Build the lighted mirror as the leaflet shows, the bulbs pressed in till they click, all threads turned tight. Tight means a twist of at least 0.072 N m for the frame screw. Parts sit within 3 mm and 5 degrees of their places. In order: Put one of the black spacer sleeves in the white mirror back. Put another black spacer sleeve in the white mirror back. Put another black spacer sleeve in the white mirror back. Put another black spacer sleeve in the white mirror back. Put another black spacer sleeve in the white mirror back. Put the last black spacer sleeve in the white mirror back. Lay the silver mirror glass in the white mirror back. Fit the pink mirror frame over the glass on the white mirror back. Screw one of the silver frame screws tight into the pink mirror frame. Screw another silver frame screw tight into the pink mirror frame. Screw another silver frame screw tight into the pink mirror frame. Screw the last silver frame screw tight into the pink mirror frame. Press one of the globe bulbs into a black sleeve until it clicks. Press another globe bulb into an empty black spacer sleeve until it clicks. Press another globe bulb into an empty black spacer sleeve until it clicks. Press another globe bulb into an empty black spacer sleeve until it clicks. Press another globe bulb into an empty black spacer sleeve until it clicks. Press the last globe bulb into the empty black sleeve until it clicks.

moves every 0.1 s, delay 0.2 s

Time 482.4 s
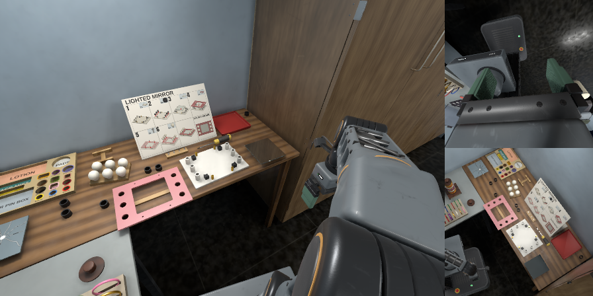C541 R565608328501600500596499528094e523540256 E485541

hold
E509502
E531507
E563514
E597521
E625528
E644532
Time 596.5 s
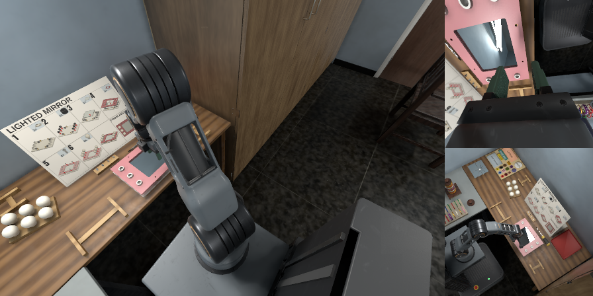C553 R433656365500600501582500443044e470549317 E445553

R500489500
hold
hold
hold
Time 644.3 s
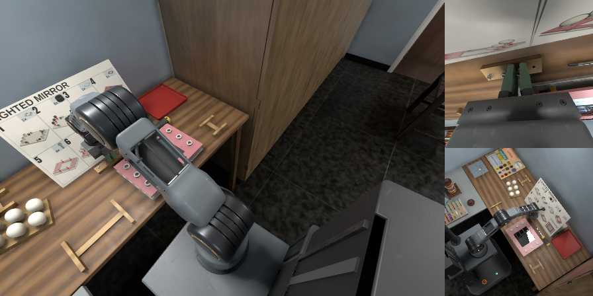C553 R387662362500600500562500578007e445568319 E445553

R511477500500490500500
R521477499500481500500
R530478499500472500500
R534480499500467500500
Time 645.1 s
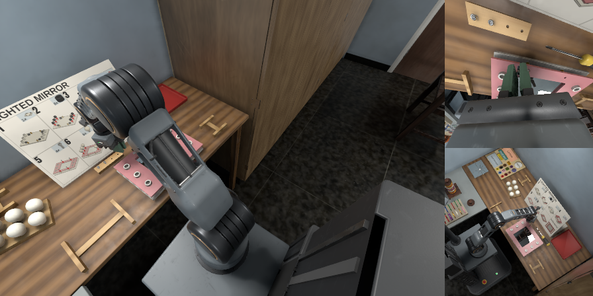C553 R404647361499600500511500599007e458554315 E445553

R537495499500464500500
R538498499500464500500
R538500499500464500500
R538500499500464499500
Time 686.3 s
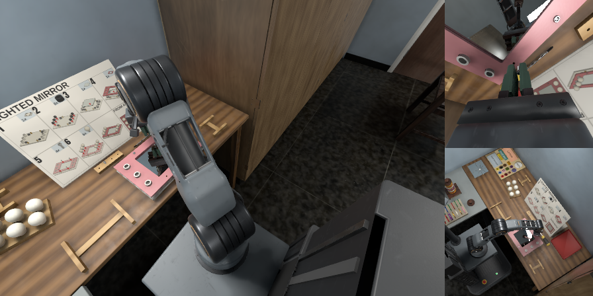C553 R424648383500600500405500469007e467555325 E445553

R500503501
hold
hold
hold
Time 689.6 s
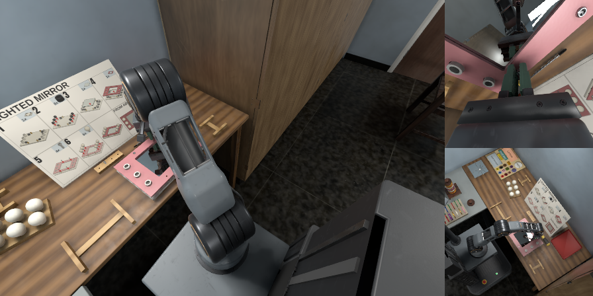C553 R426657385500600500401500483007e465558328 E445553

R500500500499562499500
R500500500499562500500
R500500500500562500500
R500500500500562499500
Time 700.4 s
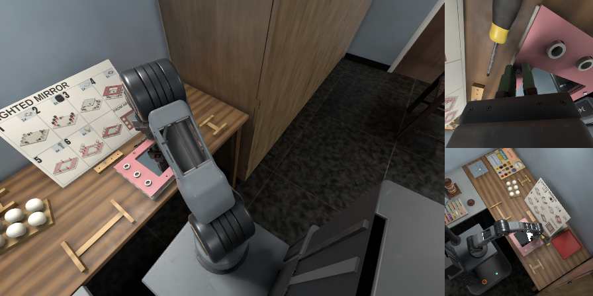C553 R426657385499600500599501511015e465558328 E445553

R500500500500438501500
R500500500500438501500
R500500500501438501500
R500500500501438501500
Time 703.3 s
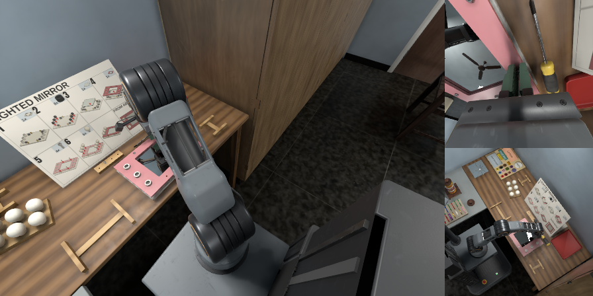C553 R426657385500600500445500584007e465558328 E445553

R501500500499562499500
R501500500499562499500
R501500500500563499500
R501500499500563499500
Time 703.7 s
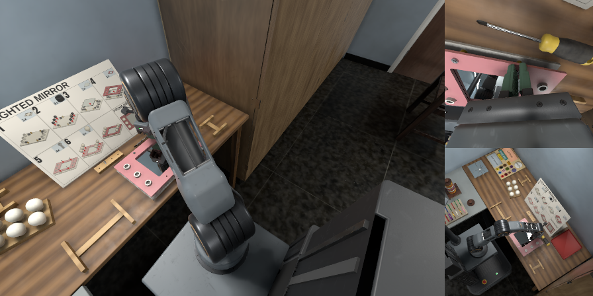C553 R426657385500600500530500595007e465558328 E445553

R501500499499562499500
R500500499499561499500
R500500499499562499500
R500500499500562500500
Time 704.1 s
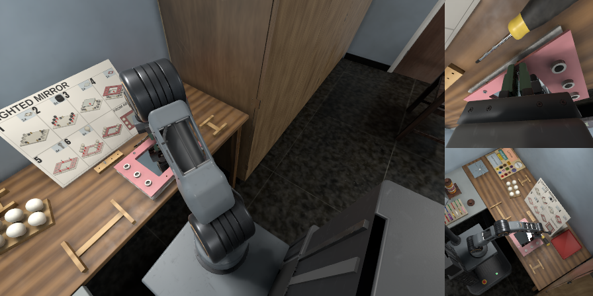C553 R426657385500600500593500536007e465558328 E445553

R500500499500562500500
R500500499500562499500
R500500499499562499500
R500500499499562499500
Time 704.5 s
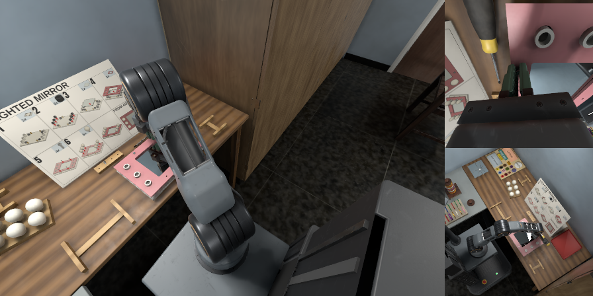C553 R426657385500600500586500450007e465558328 E445553

R500500499500562500500
R500500500500562499500
R500500500500562499500
R500500500500560500500
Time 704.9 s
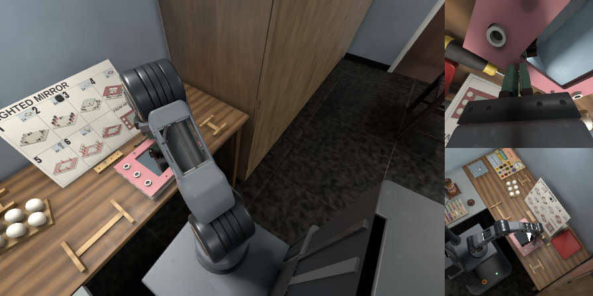C553 R426657385500600500515500401007e465558328 E445553

R500500500500551500500
R500500500500538500510
R500500500499521500508
hold
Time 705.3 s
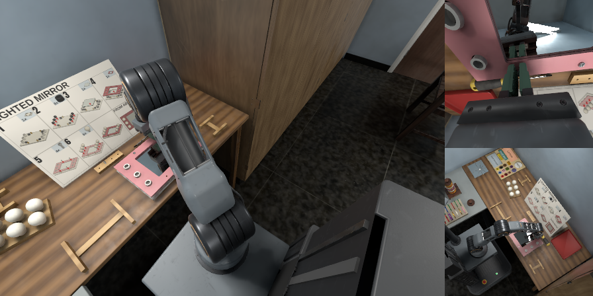C553 R426657385500600500441500419007e465558328 E445553

R500500500500501500500
hold
hold
R500500500500497500500
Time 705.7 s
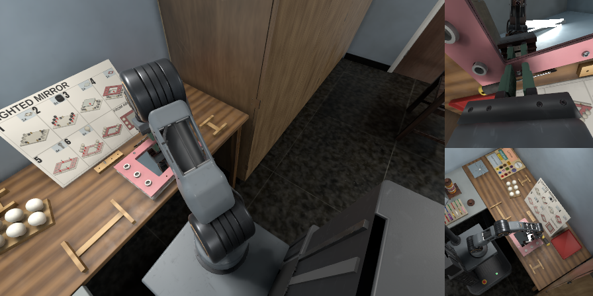C553 R426657385500600500431500427015e465558328 E445553

R500500500500483500500
R500500500500466500500
R500500500500451500500
R500500500500443501500
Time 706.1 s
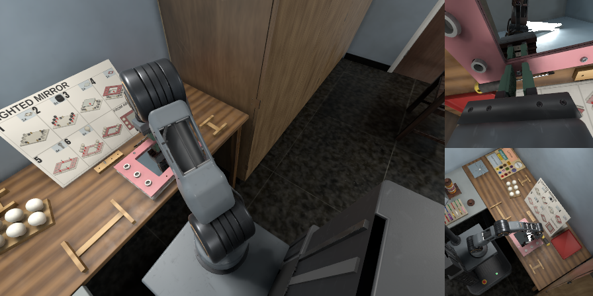C553 R426657385500600500444500417015e465558328 E445553

R500500500500439501500
R500500500500438501500
R500500500500438500500
R500500500500438500500
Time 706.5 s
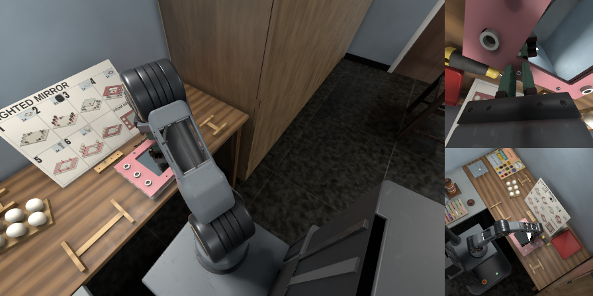C553 R426657385500600500522500403015e465558328 E445553

R500500500500437501500
R500500500500438501500
R500499500500438501500
R500499500500438501500
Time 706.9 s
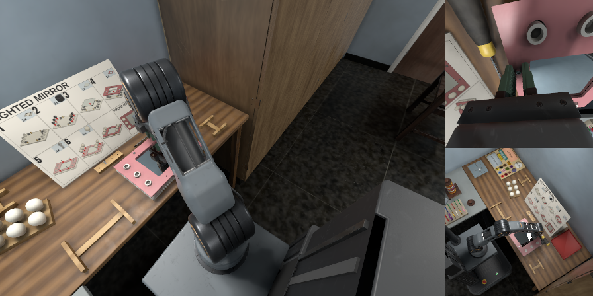C553 R426657385500600500590500456015e465559328 E445553

R500500500500438501500
R500500500500438500500
R500500500501438500500
R500500500500438501500
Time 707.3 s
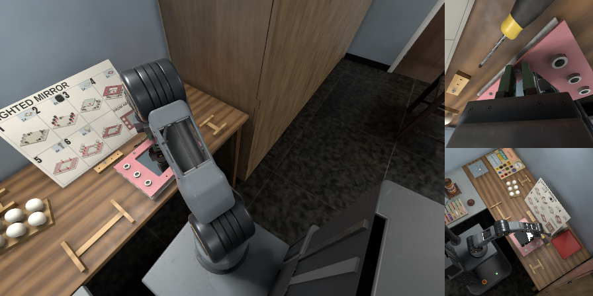C553 R426657385500600500591501542015e465558328 E445553

R500500500500438501500
R500500500500438501500
R500500500500438500500
R500500500500438500500
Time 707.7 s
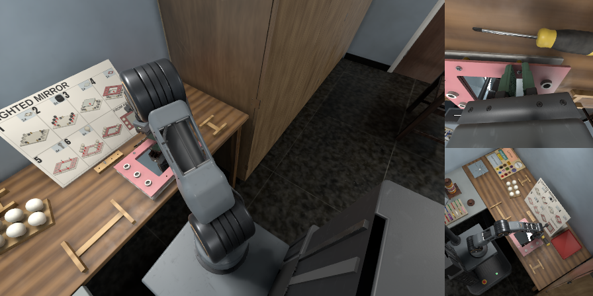C553 R426657385500600500525500597015e465559328 E445553

R500500500500438501500
R500500500500437501500
R500500500501437501500
R500500500500438501500
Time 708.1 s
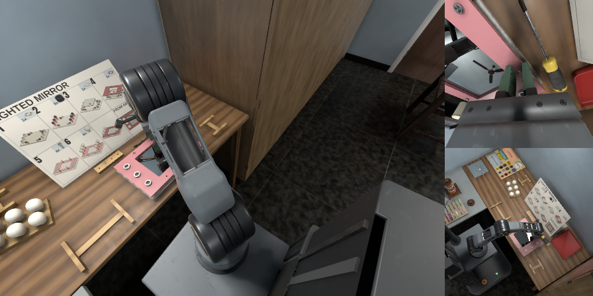C553 R426657385500600499440500580015e465559329 E445553

R500500500500438501500
R500500500500440501485
R500500500500449500500
R500500500500462500500
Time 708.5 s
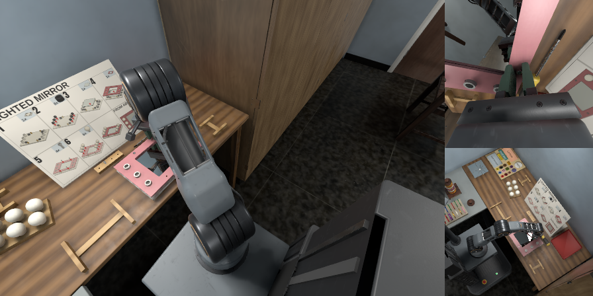C553 R426657385500600500400500504015e465559328 E445553

R500500500500478500500
hold
hold
hold
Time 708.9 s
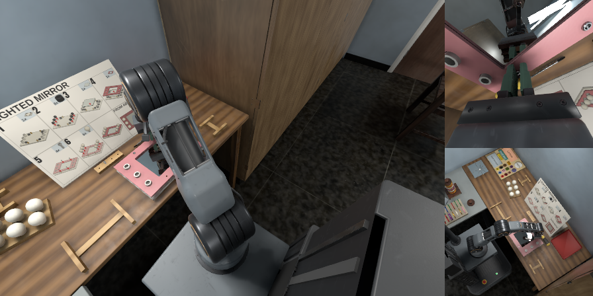C553 R426657385500600500409500458008e465559328 E445553

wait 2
R500500500500517500500
R500500500500536500500
R500500500500550500500
R500500500500557499500
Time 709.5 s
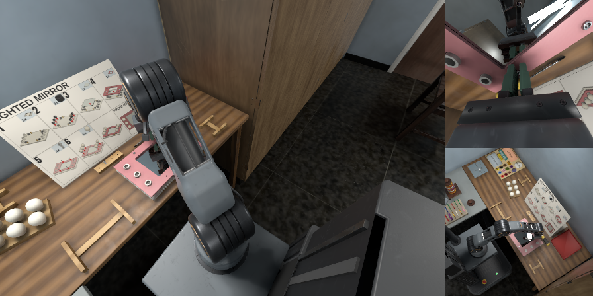C553 R426657385500600500406500466007e465559329 E445553

R500500500500560499500
R500500500500562499500
R500500500500562499500
R500500500500562499500
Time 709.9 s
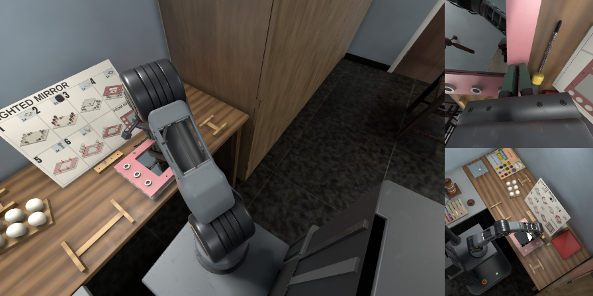C553 R426657385500600500409500542007e465559328 E445553

R500500500500562499500
R501500500500562499500
R501500500499562500500
R501500499499563500500
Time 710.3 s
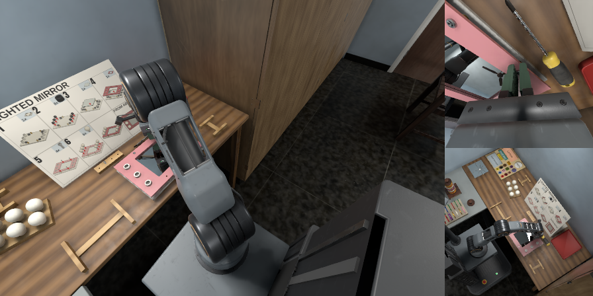C553 R426657385500600500476500597007e465559328 E445553

R500500499499562499500
R500500499499562499500
R500500499500562499500
R500500499500562499500
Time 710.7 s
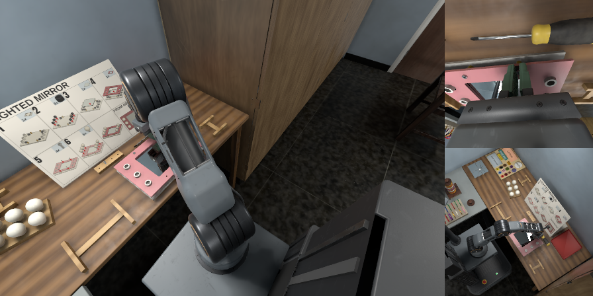C553 R426657385500600500561500580007e465559328 E445553

R500500499500561499500
R500500499499561500500
R500500499499562500500
R500500499500562499500
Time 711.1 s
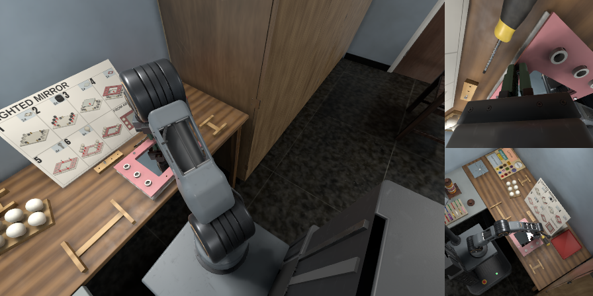C553 R426657385500600500600500504007e465559328 E445553

R500500499500562499500
R500500499499563499500
R500500499499562500500
R500500499500562500500
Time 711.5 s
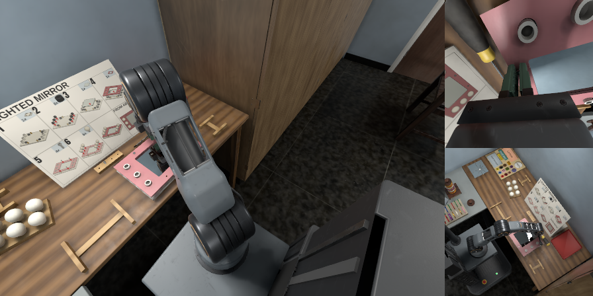C553 R426657385500600500565500424007e465559328 E445553

R500500499500562499500
R500500500500560499500
R500500500500551499500
R500500500500539500510
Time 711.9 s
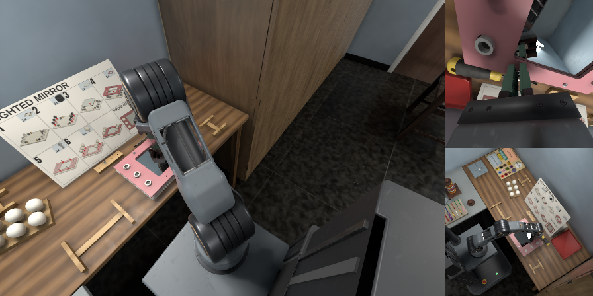C553 R426657385500600500483500402007e465559328 E445553

R500500500500522500508
hold
hold
R500500500500497500500
